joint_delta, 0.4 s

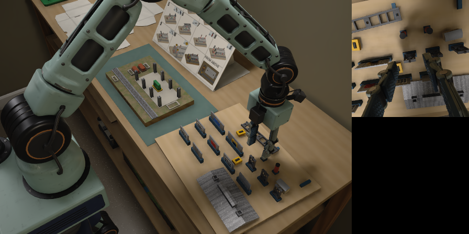R joints -1 44 -25 96 23 46 -34, 533 -150 115, -1 0 -100, 0 -100 0, 47. Torso joints 424. Base. Camera 22 -524 871, 37 58 -73, 83 -55 -2

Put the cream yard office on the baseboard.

R599549502402503544429500
